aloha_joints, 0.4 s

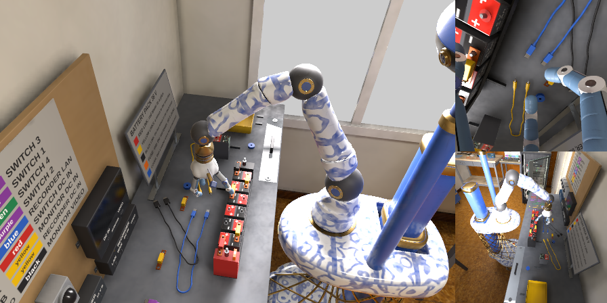R joints 32 27 38 107 -22 53 17, 496 -18 162, 0 -2 -100, 100 0 0, 82, tips 0 -91 143, 25 14 147, -24 14 146. Torso joints 556. Base. Camera 304 771 1075, 11 -73 -67, -99 -16 2
[0.557, 0.478, 0.662, 1.865, -0.385, 0.927, 0.292, 0.58, 0.000, -0.091, 0.143, 0.025, 0.014, 0.147, -0.024, 0.014, 0.146, 0.556, 0.000, 0.000, 0.000]

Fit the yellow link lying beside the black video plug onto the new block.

[0.477, 0.733, 0.567, 1.588, -0.473, 0.960, 0.256, 0.58, 0.000, -0.091, 0.143, 0.024, 0.014, 0.147, -0.025, 0.015, 0.146, 0.556, 0.000, 0.000, 0.000]
